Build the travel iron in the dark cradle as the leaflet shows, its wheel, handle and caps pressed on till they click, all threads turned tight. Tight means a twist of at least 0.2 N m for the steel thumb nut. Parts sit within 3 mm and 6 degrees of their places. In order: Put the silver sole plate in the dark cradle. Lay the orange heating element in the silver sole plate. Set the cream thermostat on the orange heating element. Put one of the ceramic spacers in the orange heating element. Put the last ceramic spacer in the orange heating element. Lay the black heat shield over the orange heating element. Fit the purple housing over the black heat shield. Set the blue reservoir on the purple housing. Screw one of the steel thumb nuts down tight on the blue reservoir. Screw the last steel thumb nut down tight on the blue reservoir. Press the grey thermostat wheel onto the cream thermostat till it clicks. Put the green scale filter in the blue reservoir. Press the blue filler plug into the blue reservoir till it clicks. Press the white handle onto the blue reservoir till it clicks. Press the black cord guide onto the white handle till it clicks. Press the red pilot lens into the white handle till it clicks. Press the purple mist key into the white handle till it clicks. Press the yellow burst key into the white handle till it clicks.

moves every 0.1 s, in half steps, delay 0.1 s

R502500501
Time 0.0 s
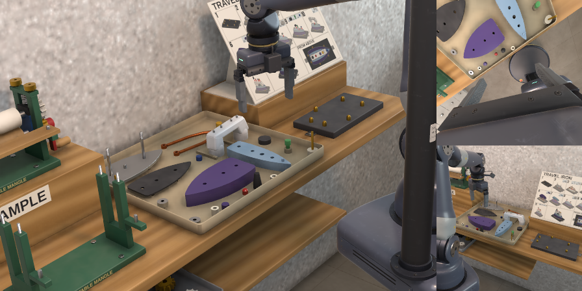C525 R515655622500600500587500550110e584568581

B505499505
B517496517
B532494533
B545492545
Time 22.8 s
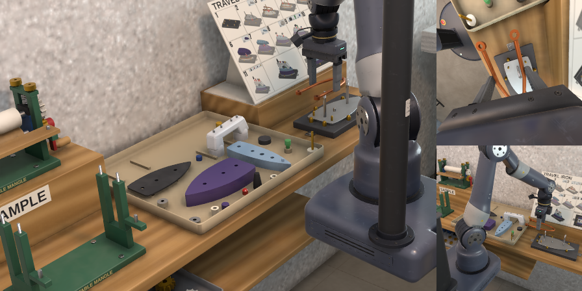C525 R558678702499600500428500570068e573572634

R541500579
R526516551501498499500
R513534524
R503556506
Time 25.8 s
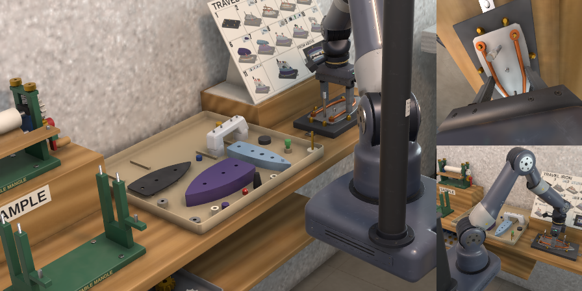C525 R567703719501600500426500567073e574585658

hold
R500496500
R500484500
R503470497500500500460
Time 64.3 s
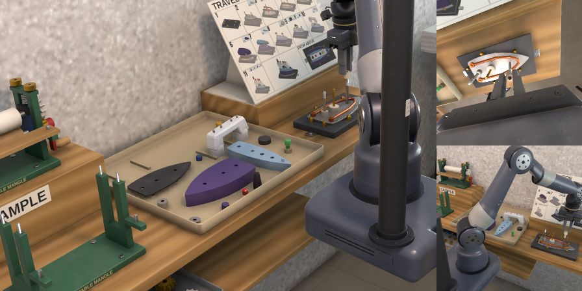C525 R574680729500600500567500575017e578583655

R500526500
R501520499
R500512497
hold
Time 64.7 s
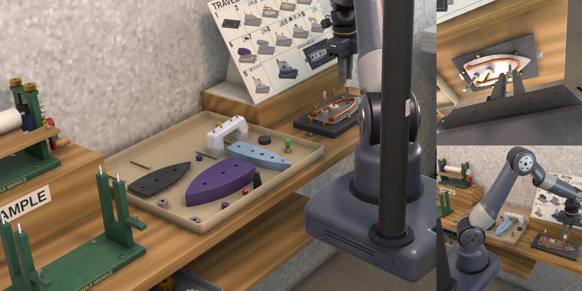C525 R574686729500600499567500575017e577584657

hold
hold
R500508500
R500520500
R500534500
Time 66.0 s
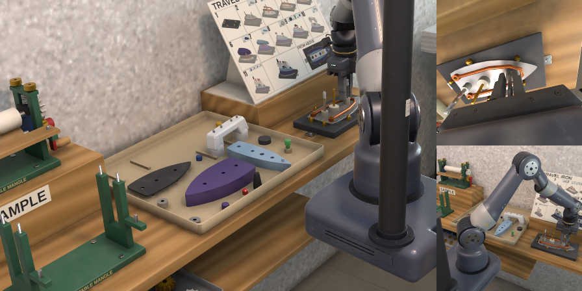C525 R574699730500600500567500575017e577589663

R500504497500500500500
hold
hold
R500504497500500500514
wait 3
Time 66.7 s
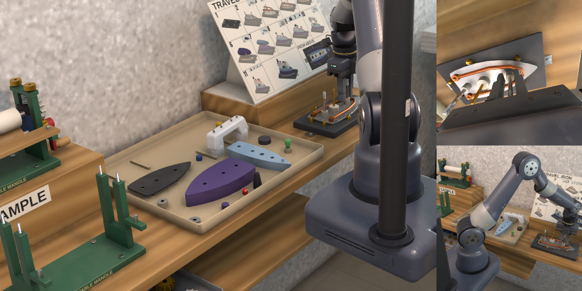C525 R574700729500600500567500575027e577589663

R501490499
R501476499
R500452500
R500430500
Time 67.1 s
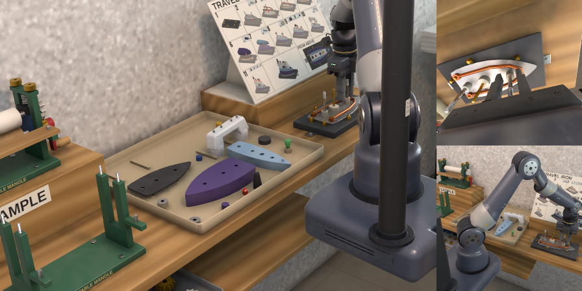C525 R574698729500600500567500575031e577588662

R500420497
R499418496
R487436485500506500540
R467466465500514500540
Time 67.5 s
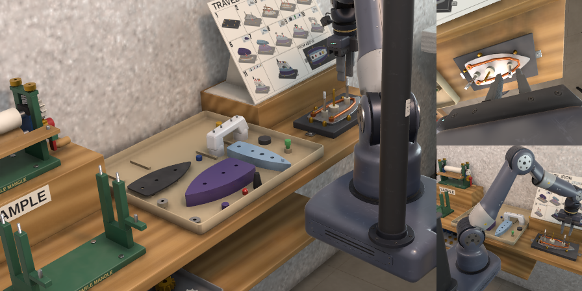C525 R574682729500600500567500575031e577583655

R448490447500522500540
R434502433500528500540
R423506425500530500540
R421508423500532500540
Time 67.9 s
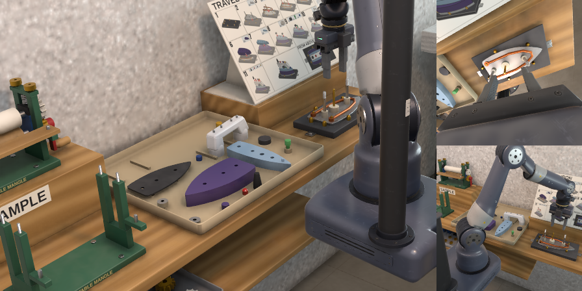C525 R564678719500600500577500563058e574577646

R421508423499532501500
R421508426499532501500
R418506429500532500500
R420506430500530500500
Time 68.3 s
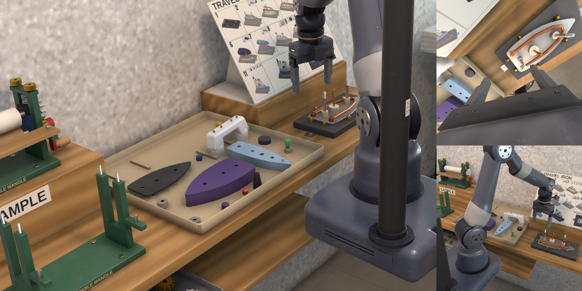C525 R546680702500600500590500543094e569574636

R417508430500530503500
R416508432500532503500
R414508433499532501500
R413508435499532501500
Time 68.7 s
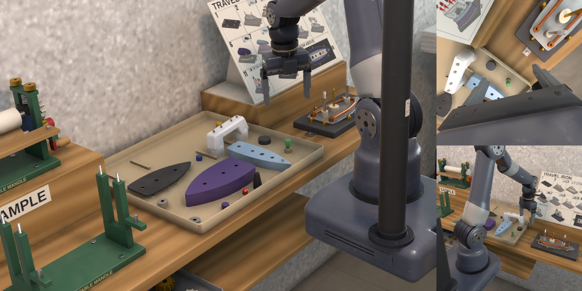C525 R528681687500600501598500521098e564572629

R413506438499532501500
R413506438500532500500
R411508439500532500500
R410508440500532503500
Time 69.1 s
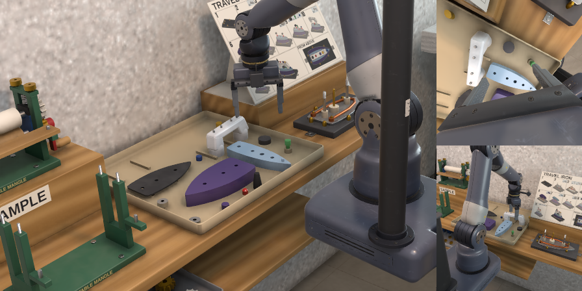C525 R509683673501600500600499497098e557573626

R410506443500532503500
R410506443499532501500
R406508445499532501500
R406508448500532503500
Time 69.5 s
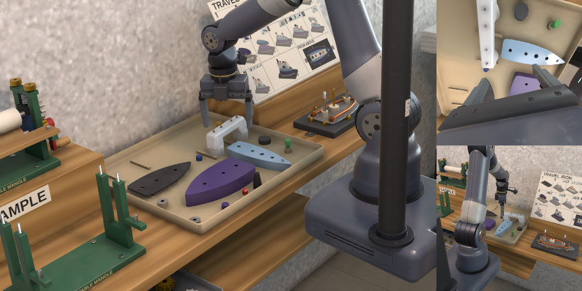C525 R489685660501600500596499473098e547575624

R406506448500532503500
R407504449499530501500
R406504450500530500500
R405504452500532500500
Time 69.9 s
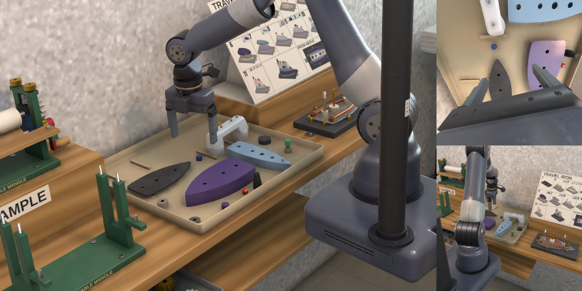C525 R469686648500600500587500451098e534581622

R419514457500528503500
R437534467500522503500
R463544481499514501500
R484542493
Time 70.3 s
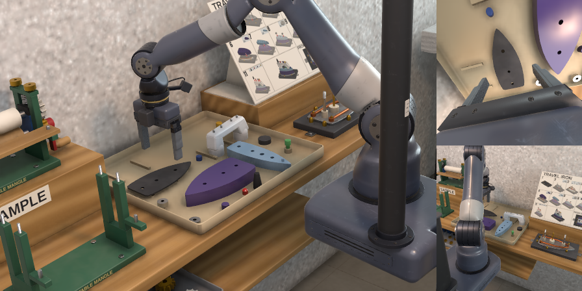C525 R451690638501600500576500435098e522589620

R500526500
R504512501
hold
hold
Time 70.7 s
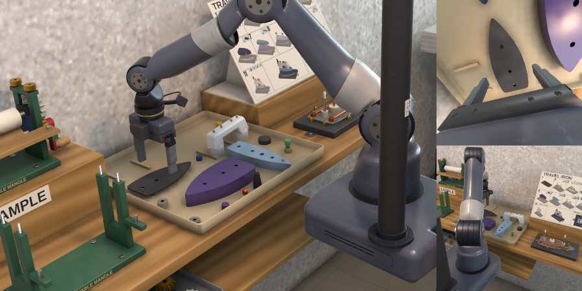C525 R449697637500600500574500433098e518593620

R503498500
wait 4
R504498501
hold
R504498501
hold
hold
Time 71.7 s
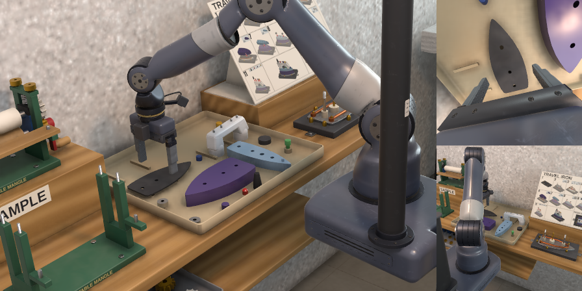C525 R449697638500600500574500433098e518593620

R503508500
R503518500
R503522500500498500500
R503522500
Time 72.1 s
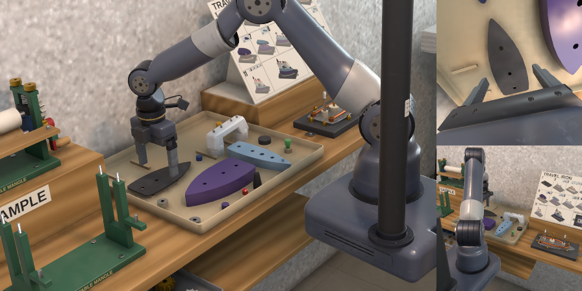C525 R449700638500600500574500433098e517593620

R503524500
R501522501
R501520501
R503516500
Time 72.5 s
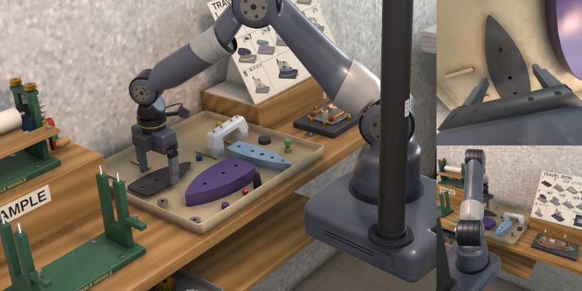C525 R449705638500600500575500433098e515596621

R503510500
hold
hold
R503498500501500501478
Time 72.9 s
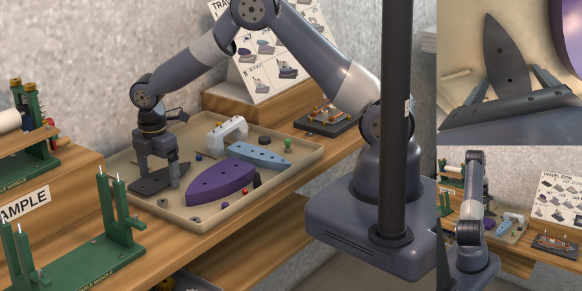C525 R449707638500600500575500433098e514597621

hold
hold
hold
hold
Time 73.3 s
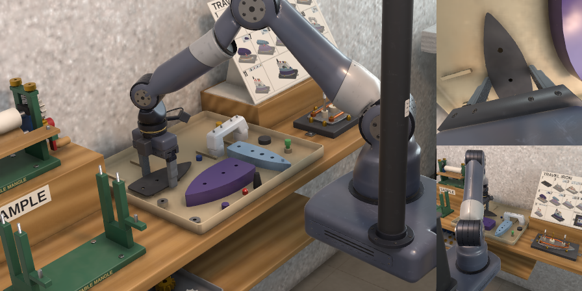C525 R449707638500600500575500433084e514597621

hold
R503480500500500500490
R503462500
R503442500
R509432503
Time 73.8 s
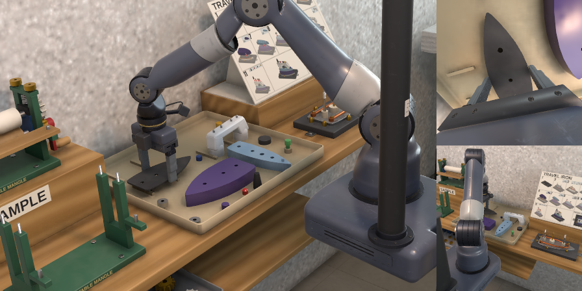C525 R449702638500600500575500433084e516595621

R527434512
R551446522
R577464533
R592480540
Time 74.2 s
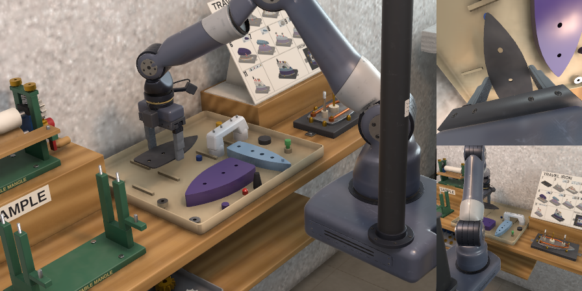C525 R456689641500600500575501433084e524587620

R587490540
R567492532
R550494523
R541494521
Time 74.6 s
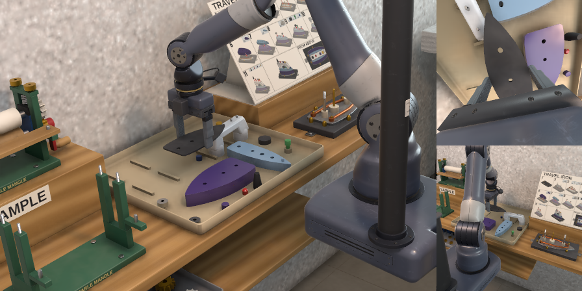C525 R473687649500600500575500433084e536580622

R556492529
R577490541
R594490550
R597490552
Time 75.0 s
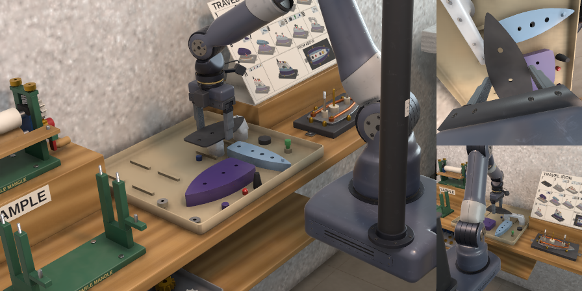C525 R486686656499600500575501433084e544576623

R597488555
R594488558
R594488561
R593488562
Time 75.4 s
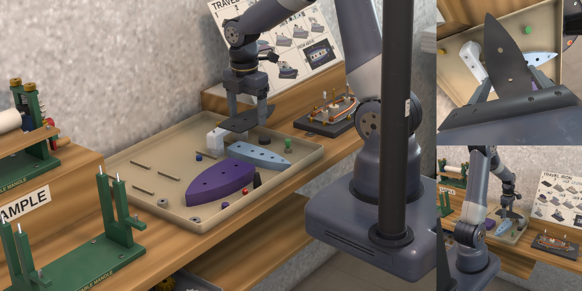C525 R507684669499600500575501433084e555573624

R590490562
R589490564
R587490565500500497500
R589488569
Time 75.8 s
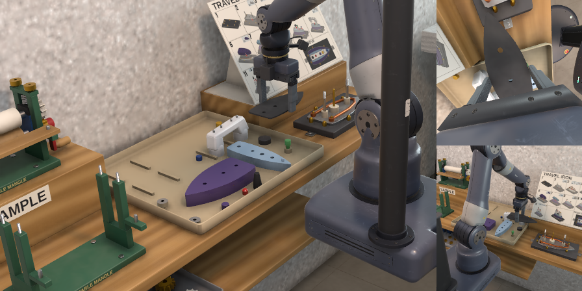C525 R526681682499600500575501433084e563571626

R584488568
R577490564
R559492552
R542494538
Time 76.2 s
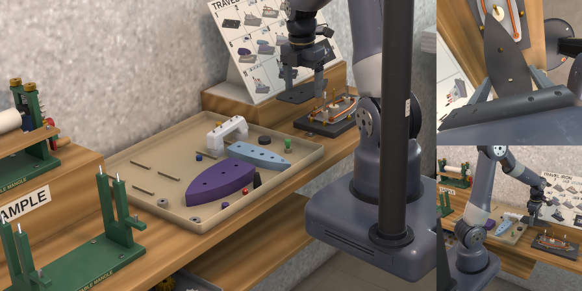C525 R544679697500600500575500433084e568572631

R536496532500500500500
R542494538
R556488552
R569486564
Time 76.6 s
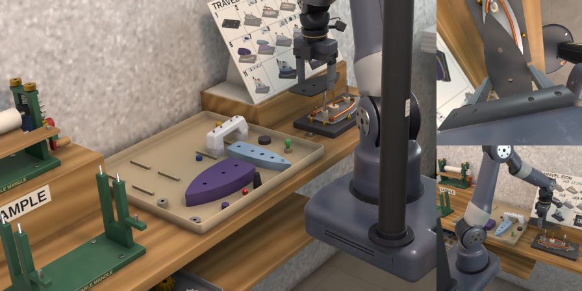C525 R553678705500600500575500433084e570573636

R569494564
R554506553
R533520532
R513528513
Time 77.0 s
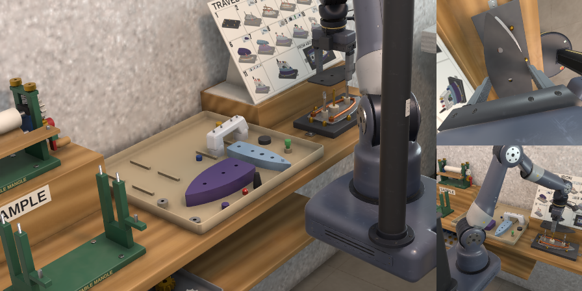C525 R566678718500600500575500433084e574577644

R503520503
hold
hold
hold
R501498499
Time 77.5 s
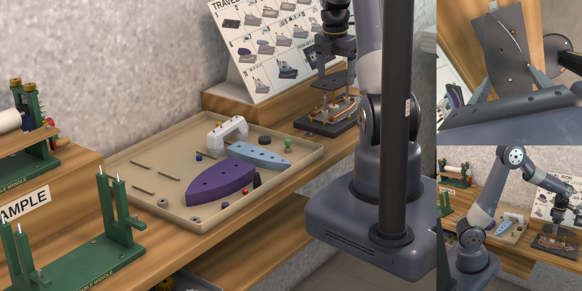C525 R566682719500600500575500433084e575578647

hold
R500500497
hold
R499498499
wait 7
R501508499
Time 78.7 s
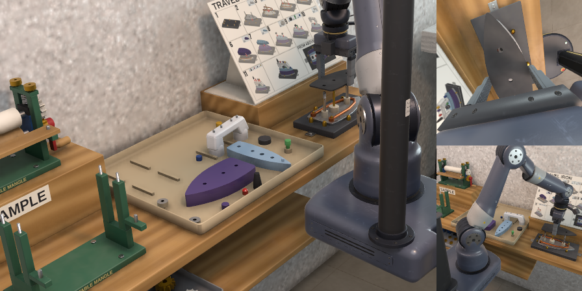C525 R566682719500600500575500433084e575578647

R501516499
R501520499
R500520497
R500522497
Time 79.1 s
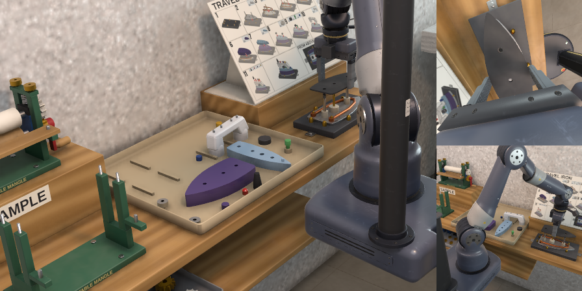C525 R566685719500600500575500433084e574579649

R501522499
R500518500
R500514500
R500508497
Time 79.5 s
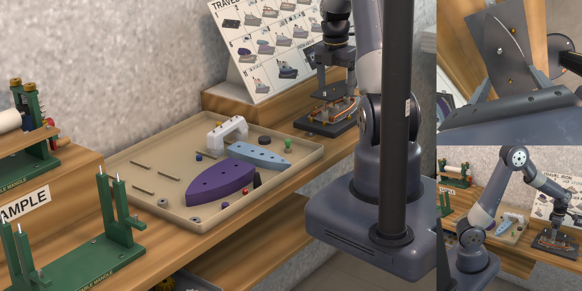C525 R566689719500600500574500433084e574580651

R501502499
hold
hold
R501510499
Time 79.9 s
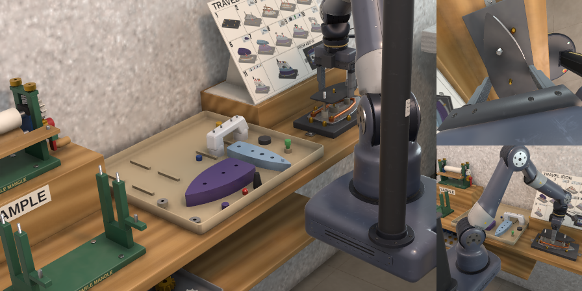C525 R566691718500600500575500433084e574581652

R501522499
R501530499
R501532499
R501528499
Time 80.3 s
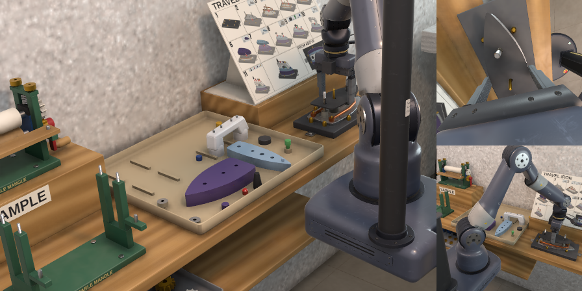C525 R566696718500600500574500433084e574582654

R501520499
hold
R501502499
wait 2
R501502499500500500513
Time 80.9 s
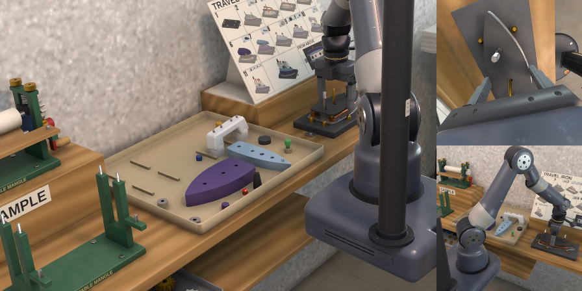C525 R567699718500600500574500433084e574584656

hold
hold
hold
R499490499
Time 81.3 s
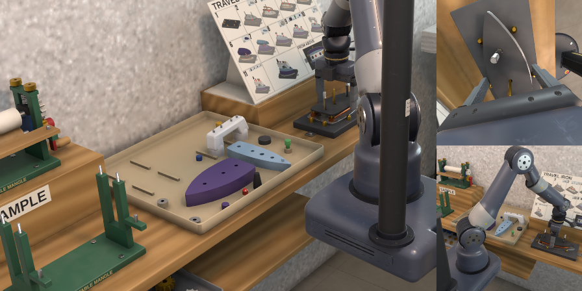C525 R567700718500600500574500433097e574584656

R497474497
R487464485500500500512
R468462464
R450472443
